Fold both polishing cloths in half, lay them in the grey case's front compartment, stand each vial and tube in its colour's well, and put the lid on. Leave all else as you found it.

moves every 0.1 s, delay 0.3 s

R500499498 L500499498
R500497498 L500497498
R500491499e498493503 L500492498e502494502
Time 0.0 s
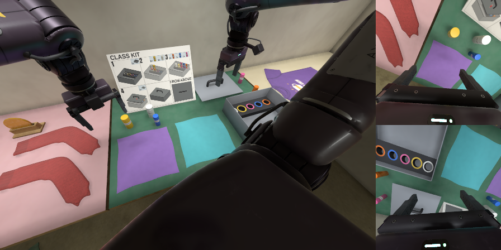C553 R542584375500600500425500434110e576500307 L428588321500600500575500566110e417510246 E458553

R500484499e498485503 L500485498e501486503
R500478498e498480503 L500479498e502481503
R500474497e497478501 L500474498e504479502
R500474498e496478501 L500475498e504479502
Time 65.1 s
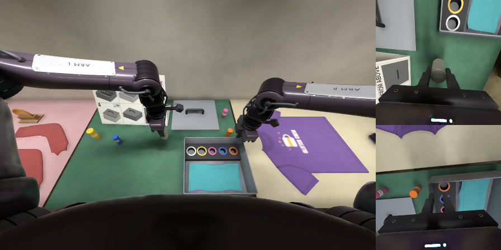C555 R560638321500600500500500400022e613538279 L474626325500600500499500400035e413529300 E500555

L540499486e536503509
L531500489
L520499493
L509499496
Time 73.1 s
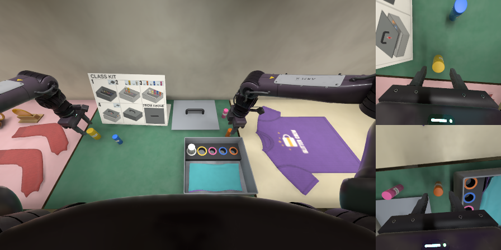C555 R558646343500600500500500400052e601542293 L364645341500600500500500400059e378547274 E500555

R500512499501500500460 L502510499500500500460
R501506499501500500460 L501506499500500500460
R502503498500500500460 L501502499500500500460
hold
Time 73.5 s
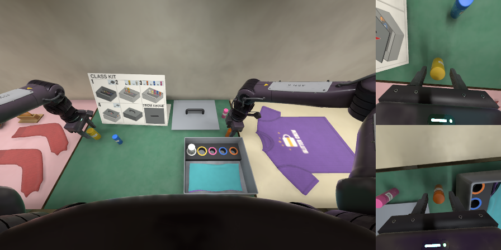C555 R558655343500600500500500400052e599545295 L364653341500600500500500400059e379551275 E500555

L501499498501500500460
R500499499500500500461 L501499498500500500463
hold
L501499499
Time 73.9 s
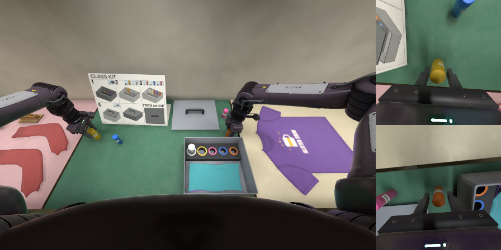C555 R558656343500600500500500400032e599545295 L364654341500600500500500400036e379552275 E500555

hold
hold
hold
hold
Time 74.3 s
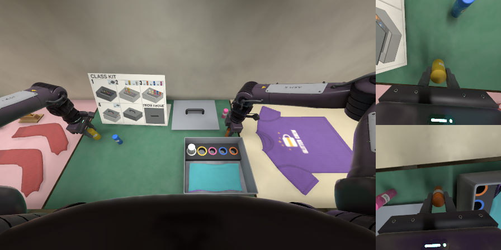C555 R558656343500600500500500400027e599545295 L364655341500600500500500400035e379552275 E500555

R501491499 L501490499
R501480499 L502479498
R501468499 L509467497
R502459497 L517459495
R503455492 L528460494
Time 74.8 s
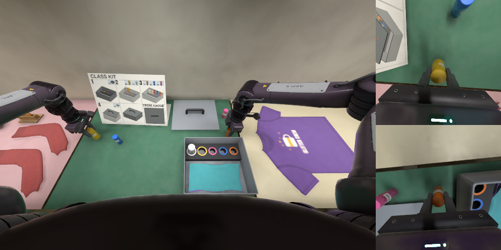C555 R558652343500600500500500400027e600543294 L365650341500600500500500400035e378550273 E500555

R505456484e512481485 L537466493500500500500
R508466471e517483479 L544474492
R510479460 L548481491
R511491456 L550486490e502494503
